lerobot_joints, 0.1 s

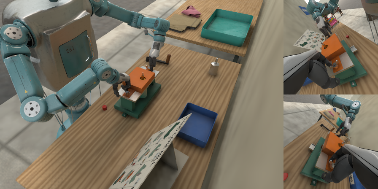R joints 56 30 -52 111 68 -77 -11, 438 -49 142, 0 0 -100, 27 96 0, 25, tips 15 19 125, 15 74 125, 6 43 74. L joints 49 48 -36 102 86 -79 -39, 472 215 142, 0 -1 -100, -25 97 -1, 25, tips 15 -19 124, 15 -74 125, 6 -43 74. Torso joints 308. Base. Camera 851 -625 797, -34 64 -69, 88 48 1
{"right_j1.pos": 56.0, "right_j2.pos": 30.3, "right_j3.pos": -51.8, "right_j4.pos": 110.9, "right_j5.pos": 67.5, "right_j6.pos": -77.0, "right_j7.pos": -11.4, "right_grip.pos": 26, "right_thumb_x.pos": 15.3, "right_thumb_y.pos": 19.1, "right_thumb_z.pos": 124.6, "right_index_x.pos": 15.4, "right_index_y.pos": 74.5, "right_index_z.pos": 125.4, "right_middle_x.pos": 6.4, "right_middle_y.pos": 43.5, "right_middle_z.pos": 74.2, "left_j1.pos": 49.0, "left_j2.pos": 48.3, "left_j3.pos": -36.3, "left_j4.pos": 102.2, "left_j5.pos": 86.2, "left_j6.pos": -78.8, "left_j7.pos": -39.2, "left_grip.pos": 26, "left_thumb_x.pos": 15.4, "left_thumb_y.pos": -19.0, "left_thumb_z.pos": 124.4, "left_index_x.pos": 15.0, "left_index_y.pos": -74.2, "left_index_z.pos": 125.1, "left_middle_x.pos": 6.0, "left_middle_y.pos": -43.3, "left_middle_z.pos": 74.0, "t1.pos": 307.6, "forward.pos": 0.0, "left.pos": 0.0, "turn_left.pos": 0.0}

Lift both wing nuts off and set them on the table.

{"right_j1.pos": 56.5, "right_j2.pos": 29.3, "right_j3.pos": -52.1, "right_j4.pos": 109.7, "right_j5.pos": 67.3, "right_j6.pos": -77.0, "right_j7.pos": -11.6, "right_grip.pos": 20, "right_thumb_x.pos": 15.3, "right_thumb_y.pos": 25.1, "right_thumb_z.pos": 124.6, "right_index_x.pos": 15.4, "right_index_y.pos": 69.5, "right_index_z.pos": 125.5, "right_middle_x.pos": 6.3, "right_middle_y.pos": 43.1, "right_middle_z.pos": 74.8, "left_j1.pos": 49.0, "left_j2.pos": 47.9, "left_j3.pos": -36.6, "left_j4.pos": 102.8, "left_j5.pos": 85.7, "left_j6.pos": -78.6, "left_j7.pos": -38.3, "left_grip.pos": 21, "left_thumb_x.pos": 15.4, "left_thumb_y.pos": -24.0, "left_thumb_z.pos": 124.4, "left_index_x.pos": 15.0, "left_index_y.pos": -70.2, "left_index_z.pos": 125.1, "left_middle_x.pos": 5.9, "left_middle_y.pos": -43.3, "left_middle_z.pos": 74.1, "t1.pos": 307.6, "forward.pos": 0.1, "left.pos": 0.0, "turn_left.pos": 0.0}
